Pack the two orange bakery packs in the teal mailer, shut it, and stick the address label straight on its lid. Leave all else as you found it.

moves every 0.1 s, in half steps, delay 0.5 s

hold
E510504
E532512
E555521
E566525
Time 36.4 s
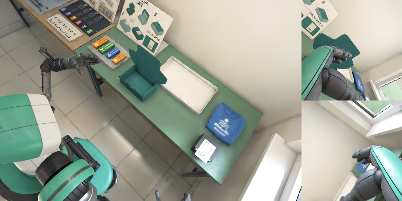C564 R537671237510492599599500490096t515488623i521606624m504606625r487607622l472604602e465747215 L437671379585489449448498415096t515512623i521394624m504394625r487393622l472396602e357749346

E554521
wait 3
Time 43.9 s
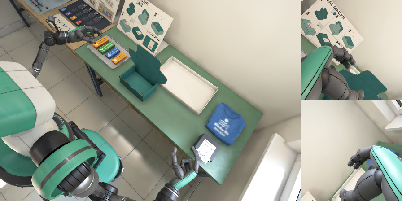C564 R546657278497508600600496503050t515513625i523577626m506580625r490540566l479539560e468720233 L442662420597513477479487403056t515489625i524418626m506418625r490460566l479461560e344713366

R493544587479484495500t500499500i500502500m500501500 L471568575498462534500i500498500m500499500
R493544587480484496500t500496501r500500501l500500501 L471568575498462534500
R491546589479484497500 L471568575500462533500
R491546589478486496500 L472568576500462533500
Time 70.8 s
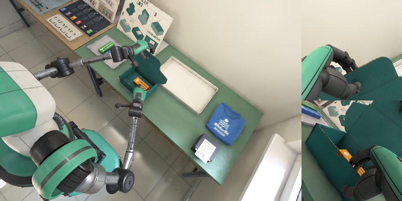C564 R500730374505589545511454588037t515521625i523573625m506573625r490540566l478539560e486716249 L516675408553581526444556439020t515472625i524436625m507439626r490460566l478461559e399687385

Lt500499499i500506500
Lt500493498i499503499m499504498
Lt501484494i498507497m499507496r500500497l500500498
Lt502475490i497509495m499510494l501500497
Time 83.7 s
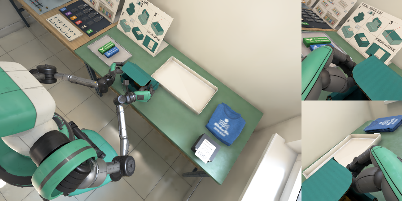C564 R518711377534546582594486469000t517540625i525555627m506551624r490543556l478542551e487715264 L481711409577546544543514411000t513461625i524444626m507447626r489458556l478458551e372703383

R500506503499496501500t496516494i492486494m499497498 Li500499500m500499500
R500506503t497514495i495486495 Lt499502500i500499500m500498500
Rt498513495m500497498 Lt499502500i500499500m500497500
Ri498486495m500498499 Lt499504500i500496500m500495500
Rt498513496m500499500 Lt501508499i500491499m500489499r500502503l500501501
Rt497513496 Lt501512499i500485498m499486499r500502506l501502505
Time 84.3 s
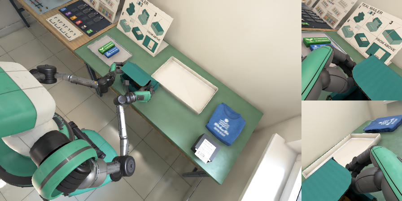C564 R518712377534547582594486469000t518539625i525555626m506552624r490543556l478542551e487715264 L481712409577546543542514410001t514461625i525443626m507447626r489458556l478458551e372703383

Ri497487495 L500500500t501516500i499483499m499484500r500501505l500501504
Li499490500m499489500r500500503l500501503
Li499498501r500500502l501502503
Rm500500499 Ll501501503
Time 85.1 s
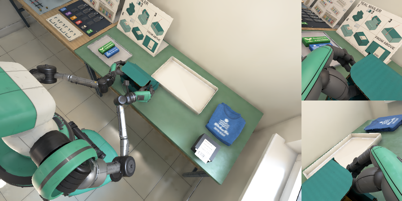C564 R518712377533546582594487470000t516538625i525554627m506551624r490543556l478542551e487715264 L481712409577547542541514410042t514481625i524422625m506425626r490459562l478460556e372703383

hold
Rt496513495m500499500 L500498500
L497498497
L493498495
L485502489
L478502482
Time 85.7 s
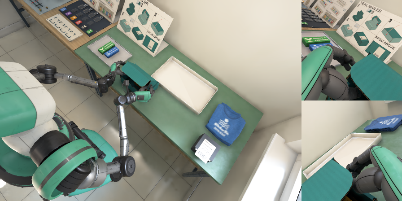C564 R518712377533547582594487470000t517538625i525554627m506551623r490543556l478542551e487715264 L481712409577547542541514410043t514482625i524424626m506424625r490460565l478461560e372703383

L470500479500502503500
L463496482501506507500
L452486489502512514500e449476521
L446472497503518521500
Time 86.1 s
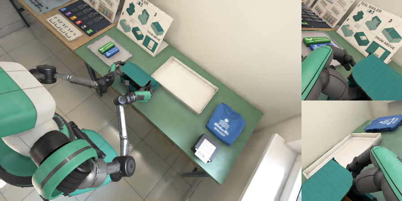C564 R518712377533547582594487470000t517538625i525554626m506551623r490543556l478542551e487715264 L480712408577547542541514410043t514482625i524424626m506424625r490459566l478461560e371703383

L456458505503524530500
L474448507504530537500
L497438505505536544500
L515430502505540547500e509438537
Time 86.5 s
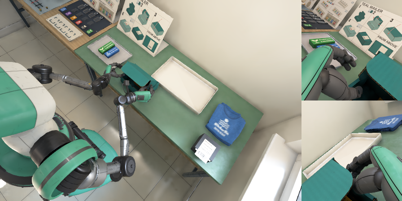C564 R518712377533547582594487470000t517538625i525554626m506551623r490543556l478542551e487715264 L471711404576551539536517408043t514482625i524424626m506424625r490459566l478461560e363702385

L531432499506542548500
L541440495506540548500
L559456488505540547500
L576472480505540547500
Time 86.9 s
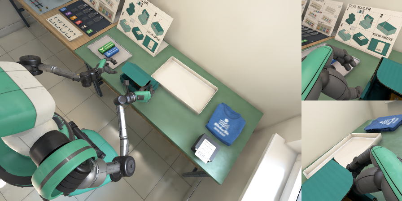C564 R518712377533547582594487470000t516538625i525554626m506551623r490543556l478542551e487715264 L465703404569567528514525404043t514482625i524424626m506424625r490459566l478461560e355694390

L589486474506538546500e610460500
Ri496487495m500501500 L592496471506536543500e611458489
L582506472505530533500e596468481
L566514475503522524500
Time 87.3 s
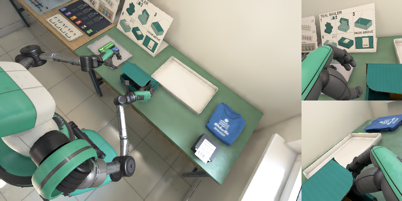C564 R518712377533547582594487470000t516538625i525554626m506551623r490543556l478542551e487715264 L473690402543589512470527408043t514482625i524424626m506424625r490459566l478461560e366680398

Rt497513496i497488496m500498500 L545522481502512514500
L529524485503506506500
L519522488501504501500
L512516492501502501500
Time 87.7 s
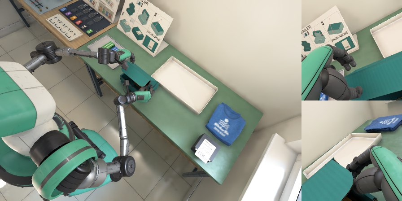C564 R518712377533547582594487470000t516538625i524554626m506551623r490543556l478542551e487715264 L489688397518598509443518420043t514482625i524424626m506424625r490459566l478461560e385673397

L506508497
hold
hold
Rt497511496i498490496m500500499 L500502500t501500500
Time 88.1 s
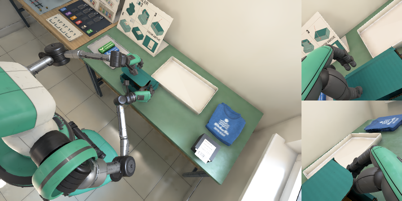C564 R518712377533547582594487470000t516538625i524554627m506551624r490543556l478542551e487715264 L498693392509599509434513426043t514482625i524424626m506424625r490459566l478461560e397671393

Rt499505499i499496499m500500499 Lt501500499
Rt500499500i500501500m500501500e474516501
Ri499501500e447530504
R501506501t499498500i500504501m500502501e434532508
Rt499498499i500504500m500503500e430530509
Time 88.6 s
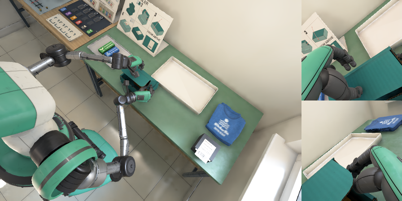C564 R518712377533547582594487470000t516538625i524554627m506550624r490543556l478542551e487715264 L499694392508599509434512426043t514482625i524424626m506424625r490459566l478461560e398671392

R500506500t499496499i500506499m500505500e427526512
Rt499492499i500512499m500511501r500500503l500500503e444518510 L500502500501498499500t500500501
R500502497t499488499i500515499m500515501r500499504l501498505 L500504500
R496502490t499485500i500514499m500518501r500498507l501497505 L500506500503500497500
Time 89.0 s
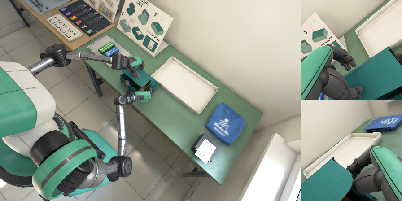C564 R518712377533547582594487470002t517536626i524555627m506551624r490543556l478542551e481718264 L499695392508599509434512426043t515482624i524424626m506424625r490459566l478461560e398672392

R490502482t500487500i500511499m500516501r500499504l501498504 L500506500503500497500
R487502471t500492500r500500503l500500503 L499506501503498497500t499500500
R488504460499500499500m500504500r500500502l500500502 L499506501
R500502446497500497500m500501500r500500502l500500502 L501510504501498499500
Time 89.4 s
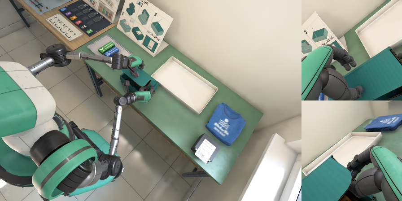C564 R518712378532547582595487471013t516532625i524561626m506557624r490543557l478542551e468723266 L499695392509599510435513426043t515482624i524424626m506424625r490459566l478461560e398672392

R516498434496498496500 L504516504501500499500
R536494430493496490500r500499501e527488422 L507520507503500497500
R550490430489494485500r500499501e541478420 L507522510
R564486437486490478500e552468421 L507522510
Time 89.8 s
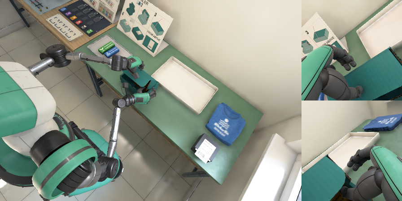C564 R516713372532547582595486470047t515516624i524578625m506578625r490542563l478540558e465725260 L499696392511599512435516425043t515482625i524424626m506424625r490459566l478461560e397673392

R574484444479486471500e559458422 L508524509503500500500
R576484447476484465500r500500501e559450425 L508524509504500499500
R574488444478484466500e552442423 L507522507504500496500t500499499
R567494437479488471500e538438420 L503520506t501498499
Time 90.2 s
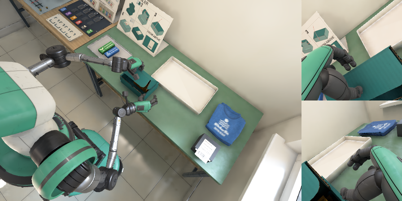C564 R521712358534549581594480473048t515515624i524578625m507578625r490541565l478539559e470722245 L500699393512598513436518425043t515482625i524424626m506424625r490459566l478461560e397674392

R558498427483490475500e520436420 L503516506503500497500
R551504422486490478500e504438421
R548506419487492479500e492444429 L501508501i500502500
R547506418487492479500e482454438 Lt501492499i500505499m500504499r500500499l501499499
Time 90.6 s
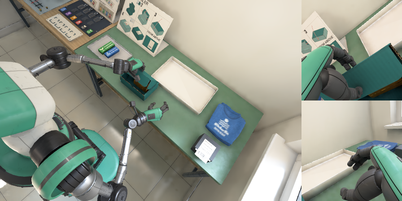C564 R536710346537553576589456488048t515515624i524578625m507578625r490540566l478539559e483712228 L501703395512598515436520426045t514484625i524424626m506424625r490460566l478461560e397676391

R547508418485492481500e470468449 Lr500500498l501499498
R547508420485492481500e458486462 Lr500500497l501500497
R547506418487492479500e448506475 Ll500500497
R546508416487492479500e438530491 Lt501493500r500499498
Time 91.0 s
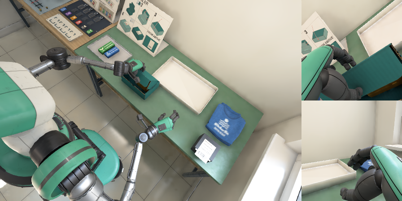C564 R549710330540556573580439502048t515515624i524578625m507578625r490540566l478539559e485698211 L502705396514598517437522426046t514485624i524423626m506423625r490460565l478461560e397677391

R546510416487492479500 Lr500499498l500499498
R546508416487492479500
R544512417485492481500 Lr500500498l500499498
R543512419487492482500 Lr500499498
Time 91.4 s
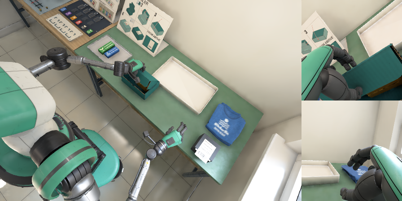C564 R558712314543557570571430513048t515515624i524578625m507578625r490540566l478539559e479694203 L502705396514598517437522426043t514484624i524425625m506425625r490460563l479461558e397677391

R543510419487492482500 Lt500496499i500502500m500501500
R542510422488492481500 Lt500497499i500501500
R539508427488492481500 Lt500498500m500500501r500501501l501500501
R533506441489494485500 Lt500498500r500501502
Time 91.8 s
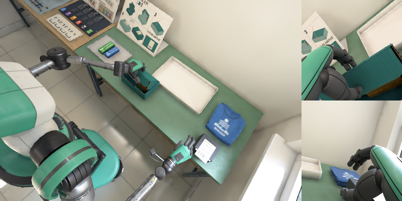C564 R569714293548557567556422526048t515515624i524578625m507578625r490540566l478539559e463708209 L502705396514597517437522426042t515483624i524425625m506425625r490459561l478460555e397677391

R525502459492496491500 Lt500496500m500501500
R514502477496498496500
hold
Lr500500499
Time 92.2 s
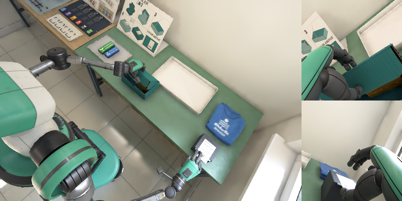C564 R579716276552556564543418537048t515515624i524578625m507578625r490540566l478539559e465713216 L502705396514597517437522426043t514483624i524425625m506425625r490458559l478459554e397677391

Lt501495500m500502500
hold
L500504500501500499500t501493500i499503500m500503500
L499506499503502497500t501493499r500500501l500501501
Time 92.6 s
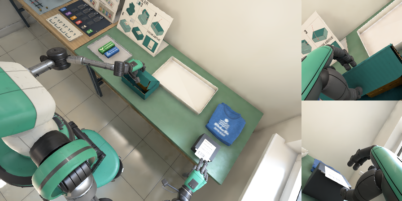C564 R584717268554556563536417542048t515515624i524578625m507578625r490540566l478539559e468712217 L502705396514598517437522426044t514484624i524425625m506424625r490459561l479459555e397677391

L499510499506504495500t500493499i499504500m500504499r500500502
L497512500509504492500
L496514498510502491500i500504499
L496516498512502489500
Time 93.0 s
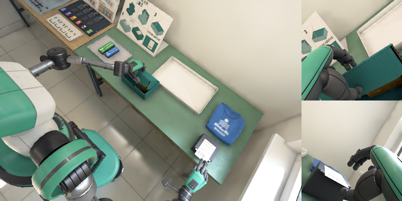C564 R583717268554556563537417542048t515515624i524578625m507578625r490540566l478539559e468712217 L502705396515597517437523426043t514483624i524425625m506425625r490459560l479459555e396677391

L496518498512502489500
L495518497513502488500t500493499i500503500m500503500l501500501e484510503
L496518496515502487500
L497520497515500487500
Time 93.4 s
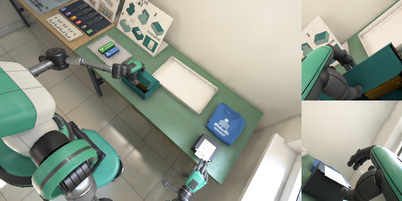C564 R583717268554556563537417542048t515515624i524578625m507578625r490540566l478539559e468712217 L502707396521595523437531429039t515481624i523427625m506426625r490459562l478460556e394679392

L497520497515500487500
L496520496516500485500
L496520498516500485500
L496520498515500487500
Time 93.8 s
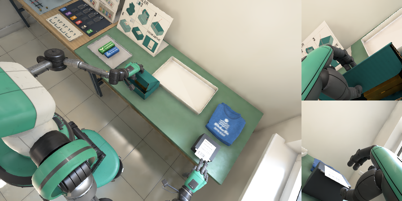C564 R583717268554556563537417542048t515515624i524578625m507578625r490540566l478539559e468712216 L501709395529591531439542433038t515480624i524428625m506427625r490459562l479460556e391681392

L497518497515500487500
L497518497513500488500t499493499i500504500m500503500
L499518499512500489500
L499518499512500489500
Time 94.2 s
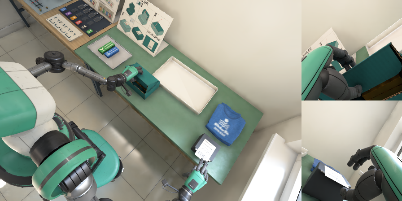C564 R583717268554556563537417542048t515515624i524578625m507578625r490540566l478539559e468712216 L501712395538583541444556439037t515480624i524428625m506428625r490459562l479460557e388685392

L497514497510500491500
L497512497507500493500e499502499
hold
hold
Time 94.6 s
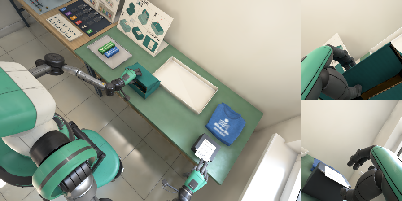C564 R583717268554556563537417542048t515515624i524578625m507578625r490540566l478539559e468712216 L500715394546574550450568446036t514479624i524428626m507428625r490459562l479460557e386689390

Lm500504499
L500502500496500504500t500497500i500502500m500502500
L497502500491500508500t500501500i500499500m500499500
L496500498487502512500
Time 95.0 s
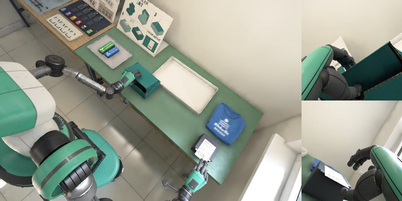C564 R583717268554556563537417542048t515515624i524578625m507578625r490540566l478539559e468712216 L500717394549568554454573450035t514478624i524428626m507428626r490459562l479460557e386690389

L496498498482500516500t500501500i500499500m500499500
L495498497481500517500t500500499i500499500m500499500
L493500495481500517500t500501500i500499500m500499500
L495506494485500513500t500507500i499493499m500493499r500500502l500500501
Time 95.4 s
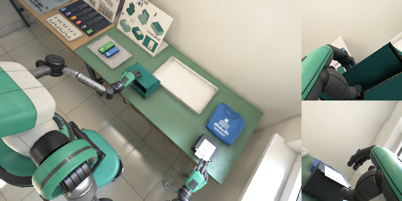C564 R583717268554556563537417542048t515515624i524578625m507578625r490540566l478539559e468712217 L500717394548570553453571448037t514479624i524428626m507427626r490459562l479460557e386690389

L493510493490500509500t500508500i499492499m499493498l500500502
L490520492t500508500i499494499m499494498r500500502
L492528494t500502500r500500502e496506498
L493532495501500499500t501499500l500500501e497508497
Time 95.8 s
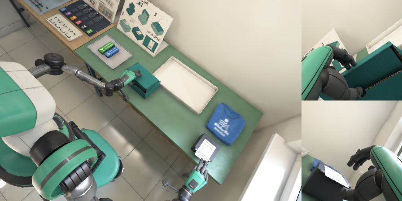C564 R584717268554556563537417542048t515515624i524578625m507578625r490540566l478539559e468712217 L498718393540581543445559440047t514484624i524422626m507422626r490459562l479460557e386688390

R500498500 L495530497504500496500i499502500m500503500r500501501
L496528498504500496500t500498500i499503500m500504500r500501501
L496526498503500497500i500504500m500505500
L499524499501500499500i500505500m500506500
